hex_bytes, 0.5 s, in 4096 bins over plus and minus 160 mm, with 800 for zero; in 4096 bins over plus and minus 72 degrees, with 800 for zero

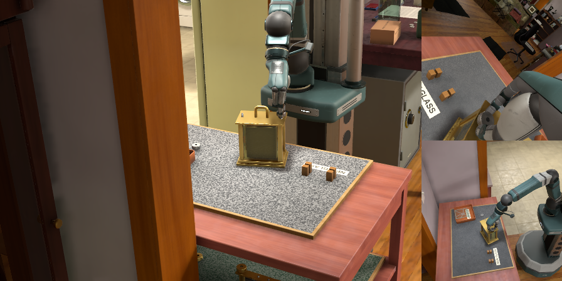R 153 733 1696, 2 100 2, -22 3 -97, 9, tips 15 30 124, 15 64 125, 7 45 63. Base. Camera 897, -2 43 90, 100 5 0

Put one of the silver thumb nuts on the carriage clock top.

7F28037F77C3A6AB40FFF8018177F38027E77F3800800800800800800
